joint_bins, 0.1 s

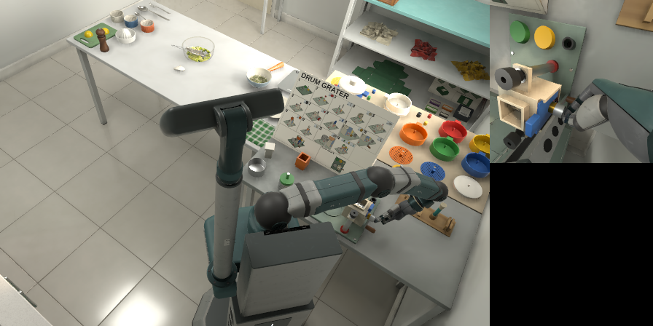R joints 85 77 46 98 -10, 106 -477 943, -18 96 -21, 15 -18 -97, 0, tips 14 41 123, 16 52 126, 6 44 68. Torso joints 734. Base. Camera -472 266 2150, 60 -19 -78, -20 -98 7

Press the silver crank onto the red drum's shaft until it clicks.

128 127 130 127 128 0 128 128 128 128 128 128 128 128 128 128 128 128 128
